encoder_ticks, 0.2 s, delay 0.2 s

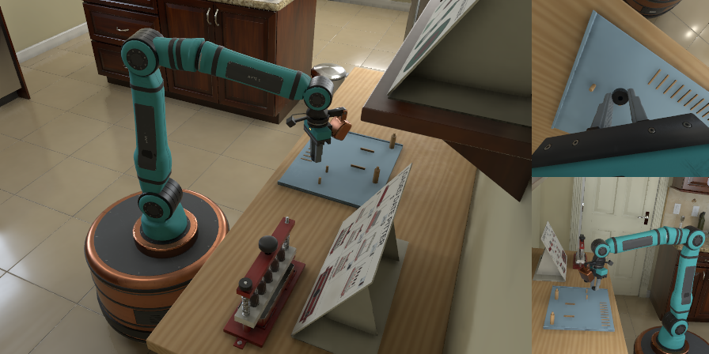R joints -28 -2 104 -1 76 -31, 574 275 76, 3 1 -100, -86 50 -2, 26. Base. Camera 1278 -783 948, -52 60 -61, 75 66 1
1726,2028,3233,2041,2910,1693,26,0,0,2048

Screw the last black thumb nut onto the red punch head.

1775,1928,3321,1989,2634,1521,20,0,0,2048
